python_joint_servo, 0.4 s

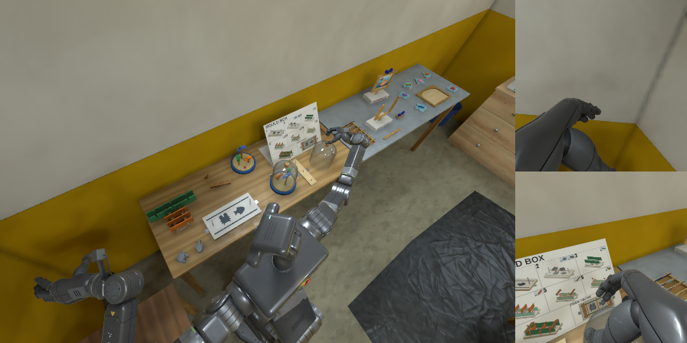R joints 10 57 61 59 60 -77 2, 332 -775 1060, 54 36 -76, 62 -78 7, 50, tips 15 14 125, 24 79 125, 6 80 126, -10 40 66, -21 39 60. L joints 29 98 12 128 47 -94 123, 385 490 1387, 86 10 -50, -3 -97 -25, 96, tips 15 12 123, 21 -106 124, 4 -106 125, -13 -107 122, -28 -104 102. Torso joints 369. Base. Camera -91 214 2139, 40 -40 -83, -68 -74 3
right.servo_j([0.167, 0.988, 1.057, 1.023, 1.047, -1.353, 0.037])
right.gripper.move(0.050)
right.move_thumb(0.015, 0.014, 0.125)
right.move_index(0.024, 0.079, 0.125)
right.move_middle(0.006, 0.080, 0.126)
right.move_ring(-0.010, 0.040, 0.066)
right.move_little(-0.021, 0.039, 0.060)
left.servo_j([0.502, 1.702, 0.208, 2.227, 0.814, -1.644, 2.145])
left.gripper.move(0.096)
left.move_thumb(0.015, 0.012, 0.123)
left.move_index(0.021, -0.106, 0.124)
left.move_middle(0.004, -0.106, 0.125)
left.move_ring(-0.013, -0.107, 0.122)
left.move_little(-0.028, -0.104, 0.102)
torso.move(0.369)
base.move(0.000, 0.000, 0.000)

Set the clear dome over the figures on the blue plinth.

right.servo_j([0.161, 1.033, 1.197, 0.739, 1.071, -1.275, -0.070])
right.move_thumb(0.015, 0.015, 0.124)
right.move_middle(0.006, 0.079, 0.125)
